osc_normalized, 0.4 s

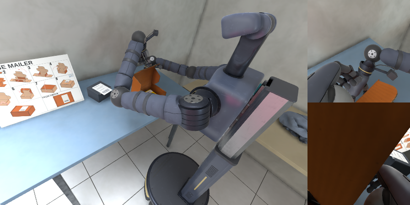R 571 -59 49, -21 15 -97, 5 99 14, 46, tips 15 16 124, 21 77 125, 4 78 125, -13 78 122, -28 79 109. L 534 -46 278, -32 -39 -87, -90 40 15, 53, tips 15 -13 125, 21 -81 125, 4 -81 125, -13 -81 122, -27 -84 109. Base. Camera -30 614 703, 43 -62 -65, -73 -67 15

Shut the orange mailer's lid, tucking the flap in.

[-0.033, 0.002, -0.017, 0.000, 0.000, 0.005, 0.04, 0.000, 0.000, 0.000, 0.000, 0.000, 0.000, 0.000, 0.000, 0.000, 0.000, 0.000, 0.000, 0.000, 0.000, 0.000, -0.165, -0.001, -0.078, -0.003, -0.092, 0.004, -0.28, -0.001, 0.027, -0.006, 0.000, -0.013, 0.000, 0.000, -0.016, 0.000, 0.000, -0.015, 0.000, 0.000, -0.006, 0.000, 0.000, 0.000, 0.000]
